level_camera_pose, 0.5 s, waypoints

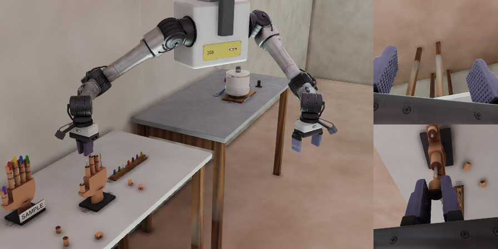R -369 694 1441, 0 100 0, -87 0 49, 18. L 461 706 1516, 0 100 0, -85 0 -53, 94. Camera 1719, 0 38 93, 100 0 0
R408673610500600500413500549018 L615677629500600500415500447094

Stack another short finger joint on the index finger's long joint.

R408678610499600500413500549000
